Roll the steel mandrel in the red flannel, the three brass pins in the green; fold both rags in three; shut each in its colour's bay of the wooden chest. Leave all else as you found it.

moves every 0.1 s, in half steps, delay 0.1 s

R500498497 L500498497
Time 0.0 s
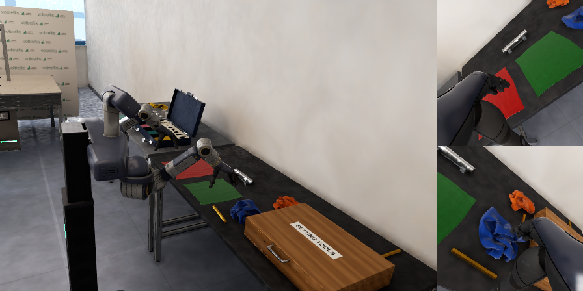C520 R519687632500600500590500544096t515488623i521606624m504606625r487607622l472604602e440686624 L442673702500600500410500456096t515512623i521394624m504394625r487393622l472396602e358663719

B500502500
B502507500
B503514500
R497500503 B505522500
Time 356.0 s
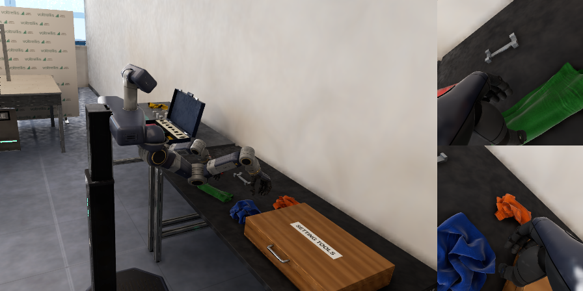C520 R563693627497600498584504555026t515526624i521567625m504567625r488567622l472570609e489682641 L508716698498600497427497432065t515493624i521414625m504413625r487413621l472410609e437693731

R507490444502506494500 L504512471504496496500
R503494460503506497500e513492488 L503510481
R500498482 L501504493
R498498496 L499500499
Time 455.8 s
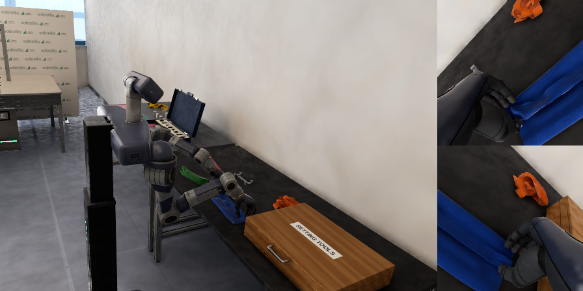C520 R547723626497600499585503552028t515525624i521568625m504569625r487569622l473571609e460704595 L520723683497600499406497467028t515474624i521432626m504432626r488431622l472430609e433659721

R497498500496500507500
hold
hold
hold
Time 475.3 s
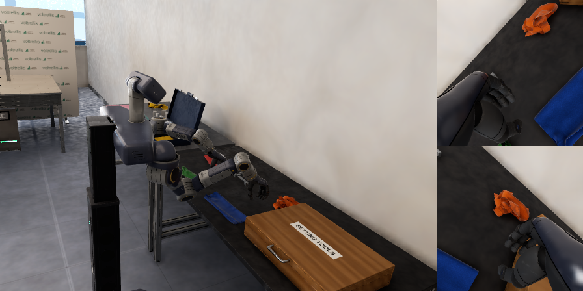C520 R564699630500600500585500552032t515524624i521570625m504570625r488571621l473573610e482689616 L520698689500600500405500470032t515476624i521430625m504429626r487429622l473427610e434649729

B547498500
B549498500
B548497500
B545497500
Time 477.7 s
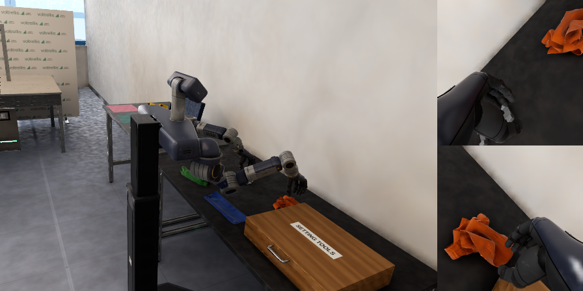C520 R613699648500600500571500571032t515524624i521570625m504570625r488571621l473573610e530681629 L556699703499600500405499470032t515476624i521430625m504429626r487429622l473427610e467649743

R543498509501472499500
R542500508501470499500
R542504508501470499500
R539512508501472499500
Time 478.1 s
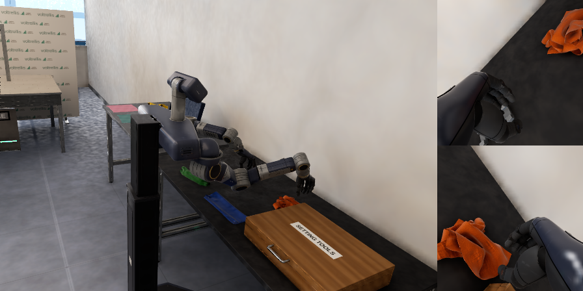C520 R623699650500600499553501585032t515524624i521570625m504570625r488571621l473573610e542674624 L556699703499600500405499470032t515476624i521430625m504429626r487429622l473427610e467649743

R536518508501472499500
R536524508500472500500
R534530507501472499500
R530532505501472499500
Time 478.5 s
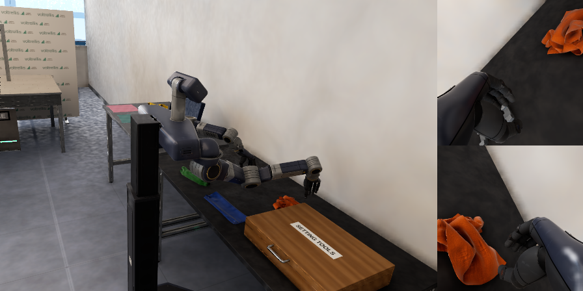C520 R631704652500600499533501594032t515524624i521570625m504570625r488571621l473573610e553667617 L556699703499600500405499470032t515476624i521430625m504429626r487429622l473427610e467649743

R527532506501474499500
R519526503501480499500
R508518500501488499500
R501508499501494499500
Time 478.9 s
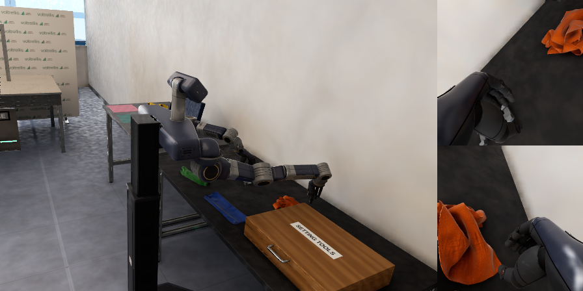C520 R637711654500600499516501599032t515524624i521570625m504570625r488571621l473573610e563657606 L556699703499600500405499470032t515476624i521430625m504429626r487429622l473427610e467649743

hold
R496498499
hold
hold
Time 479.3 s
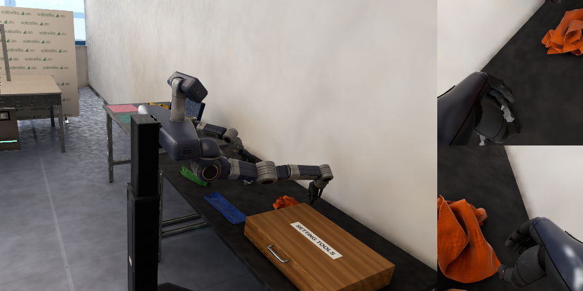C520 R638712654500600500514500599032t515524624i521570625m504570625r488571621l473573610e564656605 L556699703499600500405499470032t515476624i521430625m504429626r487429622l473427610e467649743

R496502496500504500500
R496506496501510501500
R494510495501516501500
R494514495500520500500
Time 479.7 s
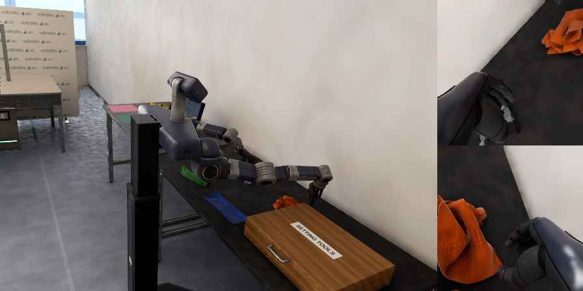C520 R638713653500600500519500598032t515524624i521570625m504570625r488571621l473573610e561660608 L556699703499600500405499470032t515476624i521430625m504429626r487429622l473427610e467649743

R493518493500522500500
R495518493500524500500
R495518493500524500500
R497520492500524500500e476524518
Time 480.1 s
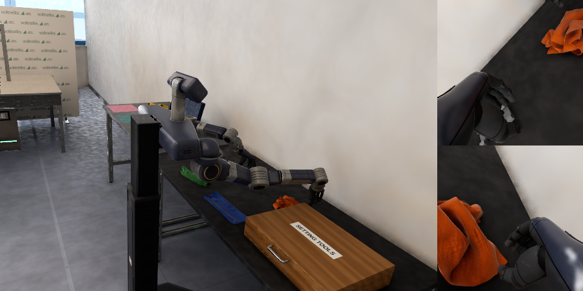C520 R637717653500600501536500593032t515524624i521570625m504570625r488571621l473573610e555669613 L556699703499600500405499470032t515476624i521430625m504429626r487429622l473427610e467649743

R498520493500526500500
R497518495500524500500
R497514495499520499500
R497510495499516499500
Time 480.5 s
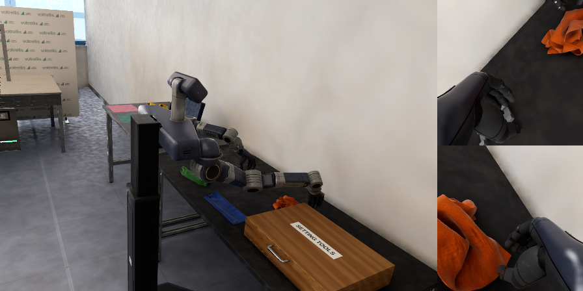C520 R637722651500600501552500585032t515524624i521570625m504570625r488571621l473573610e550674617 L556699703499600500405499470032t515476624i521430625m504429626r487429622l473427610e467649743

R498506496500508500500
hold
hold
R499508499
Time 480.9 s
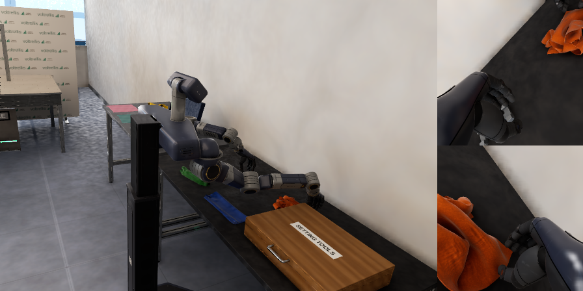C520 R637723651500600500557500582032t515524624i521570625m504570625r488571621l473573610e549675617 L556699703499600500405499470032t515476624i521430625m504429626r487429622l473427610e467649743

R499518499
R499522499500502500500
R499520499
hold
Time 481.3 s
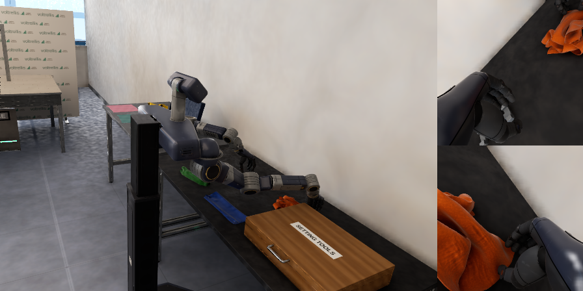C520 R637727651499600500557500582032t515524624i521570625m504570625r488571621l473573610e549676616 L556699703499600500405499470032t515476624i521430625m504429626r487429622l473427610e467649743

R498502496
hold
R499498499
hold
hold
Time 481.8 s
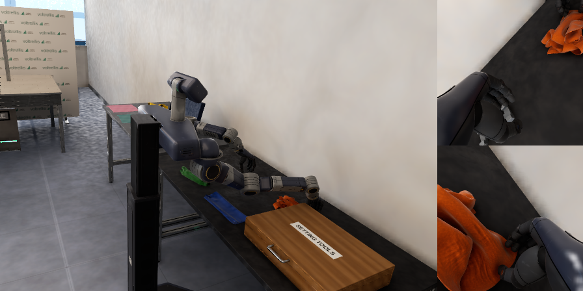C520 R637728651500600500558500582032t515524624i521570625m504570625r488571621l473573610e549676616 L556699703499600500405499470032t515476624i521430625m504429626r487429622l473427610e467649743

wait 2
R497502497
R497504497
R497504497
R497506497
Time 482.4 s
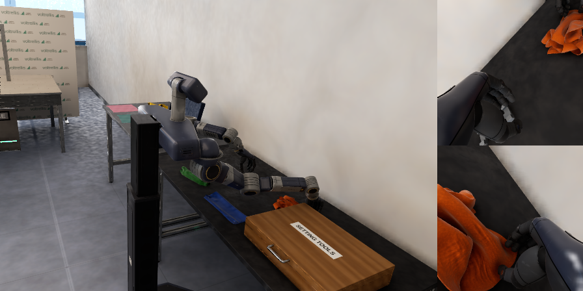C520 R637728651500600500558500582032t515524624i521570625m504570625r488571621l473573610e549676616 L556699703499600500405499470032t515476624i521430625m504429626r487429622l473427610e467649743

R497508497
hold
hold
Rt500504500i500496500m500496500r500495500l500496500
R497506497
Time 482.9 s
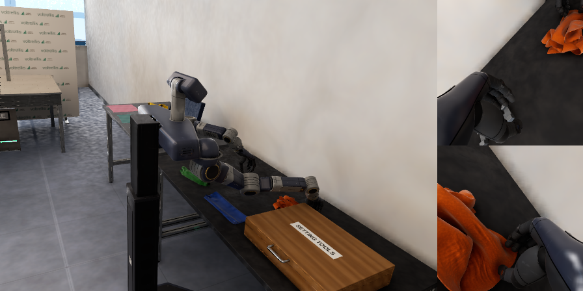C520 R637728651500600500558500582031t515524624i521570625m504569625r488570621l473573610e549676615 L556699703499600500405499470032t515476624i521430625m504429626r487429622l473427610e467649743

Rm500496500
Rt500504500i500496500m500496500r500495500l500495499
Rm500496500r500495500l500495499
R499504499t500504500i500496500m500496500l500495500
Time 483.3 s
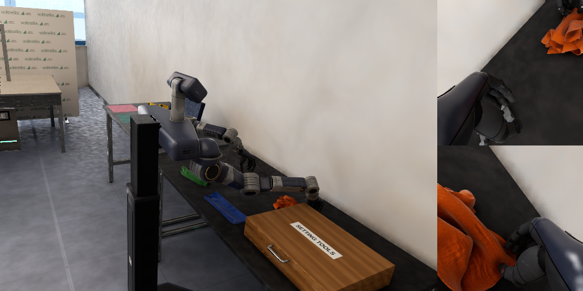C520 R637728651500600500558500582022t515528624i521565625m504564625r488563622l473566609e549676615 L556699703499600500405499470032t515476624i521430625m504429626r487429622l473427610e467649743

Rt500504500i500496500m500496500r500495500l500496500
Rt500504500i500496500m500496500r500495500l500496500
Rt500504500i500496500m500496500r500495500l500495500
Rt500504500i500496500m500496500r500495500l500495500
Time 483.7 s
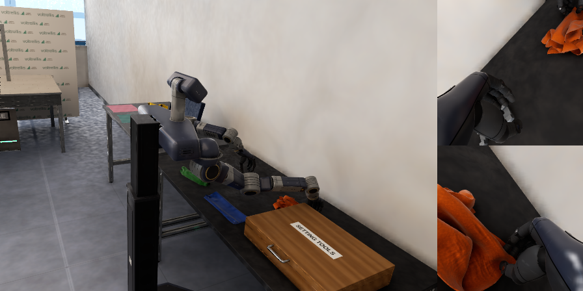C520 R637728651500600500558500582013t515532624i521560625m504559625r488557622l472561609e549676615 L556699703499600500405499470032t515476624i521430625m504429626r487429622l473427610e467649743

Rt500504500i500496500m500496500r500495500l500495500
R496506499t500504500i500496500m500496500r500495500l500495500
Rt500504500i500496500m500496500r500495500l500495500
Rt500504500i500496500m500496500r500495500l500495500
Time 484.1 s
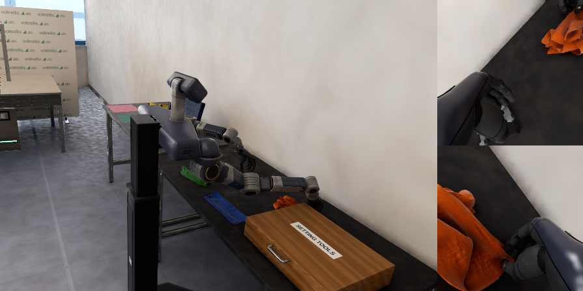C520 R637728651500600500558500582004t515535624i521555625m504554625r488552622l472555609e549676615 L556699703499600500405499470032t515476624i521430625m504429626r487429622l473427610e467649743

Rt500505500i500496500m500496500r500495500l500495500
R497504497t500505500i500495500m500495500l500495500
Rt500506500i500495500m500495500
R497506497t500501500i500493499m500495500
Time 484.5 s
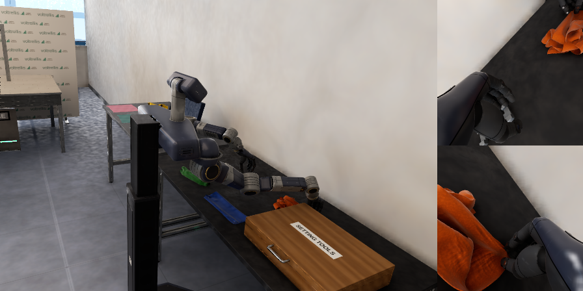C520 R637728651500600500558500582000t515537625i521553626m504551626r488547622l472549609e549676615 L556699703499600500405499470032t515476624i521430625m504429626r487429622l473427610e467649743

Rt501509498m500498499l501500500
Rt501518494i499491496m500495497
Rt502525490i498488495m500494496
R497506497t502526490i498487495
hold
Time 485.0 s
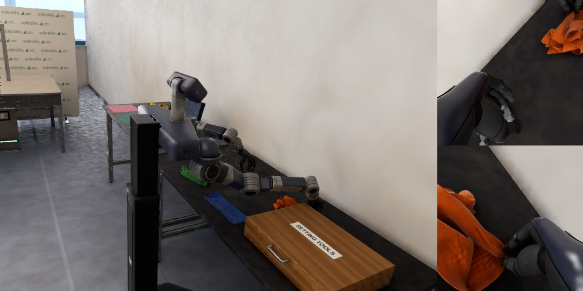C520 R637728651500600500558500582000t515539625i520552626m503550625r488547622l473549609e549676615 L556699703499600500405499470032t515476624i521430625m504429626r487429622l473427610e467649743

hold
hold
hold
hold
hold
hold
hold
hold
R497506497
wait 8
R496492499 L499496499
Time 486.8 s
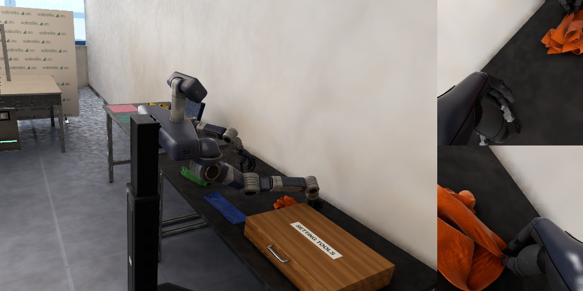C520 R637728651500600500558500582000t515539625i520552626m503550625r488547622l473549609e549676615 L556699703499600500405499470032t515476624i521430625m504429626r487429622l473427610e467649743

R496474502 L499492499
R496452504 L497486500499500499500
R493436505501500499500 L495482503497498497500
R486434509507502495500 L492480506492494491500
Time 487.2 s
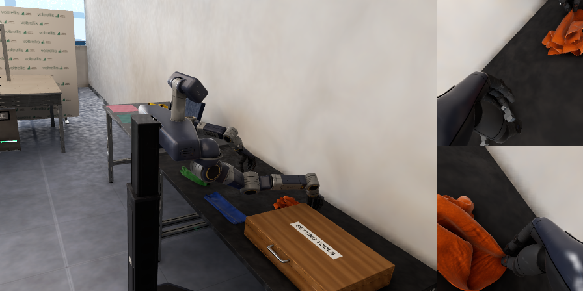C520 R637721652500600500558500582000t515539625i520552626m503550625r488547622l473549609e548675618 L556697704500600499405500470032t515476624i521430625m504429626r487429622l473427610e466649743

R482436514512504495500 L492480509488490484500
R480438517515506495500 L492480509485488481500
R476440518515506495500 L493478507483486483500
R471442520515506495500e472498526 L495480509483486483500e463520499
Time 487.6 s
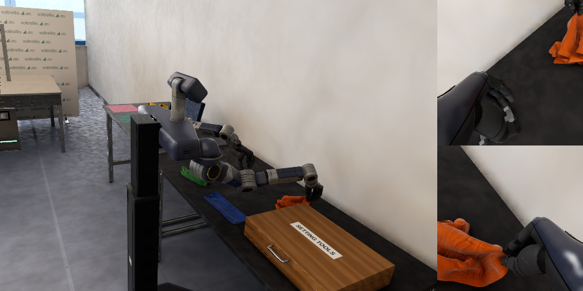C520 R633707656504599510560490579000t515539625i520552626m503550625r488547622l473549609e542676623 L555692705512599490408507462032t515476624i521430625m504429626r487429622l473427610e457654744

R471442520517506496500e470496527 L495480509485488481500
R471442520517506496500 L493482507486488482500
R471442520515506495500 L493482507486488482500
R474440520515506495500 L495484506486488482500
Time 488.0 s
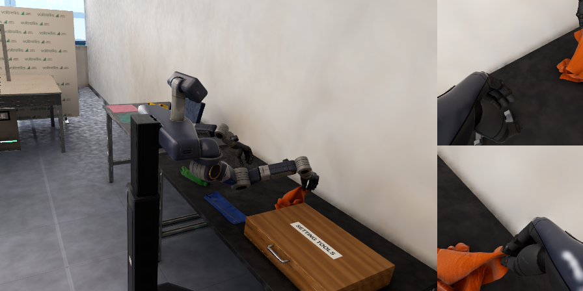C520 R627694661509597521563478574000t515539625i520552626m503550625r488547622l473549609e536676628 L554688707526594481413514452032t515476624i521430625m504429626r487429622l473427610e449660743

R477440517515506495500 L495486503485488484500
R480438514515504495500 L496486502485490484500
R481438512512504495500e486484519 L497486503486490485500
R479438511512504495500 L497486503489490485500
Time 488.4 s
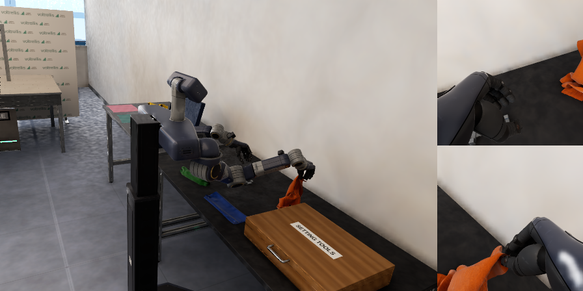C520 R623681666514594532565467569000t515539625i520552626m503550625r488547622l473549609e531674633 L554685709540588473420519443032t515476624i521430625m504429626r487429622l473427610e442667740

R479438511514504496500 L496488502488490484500
R481436512514506496500 L496488502486490485500
R481438512512506495500 L497488500488490487500e482528484
R481438510512504495500 L497488500488490487500e486528482
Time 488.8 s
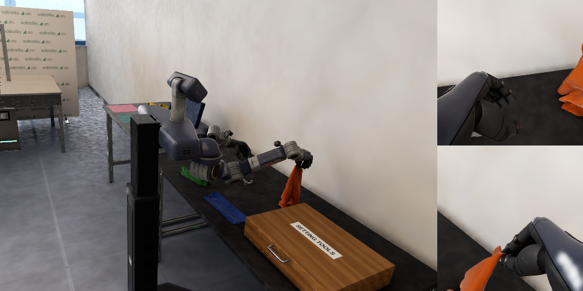C520 R619667670519590540566458562000t515539625i520552626m503550625r488547622l473549609e528671636 L554682709552579468427522435032t515476624i521430625m504429626r487429622l473427610e438674736

R481436510514504496500 L497490500486490485500e486534477
R482436511514506496500 L497488500488490484500
R482436511512506495500 L496490499489490485500
R481438510512504495500e490476515 L496490499488490487500
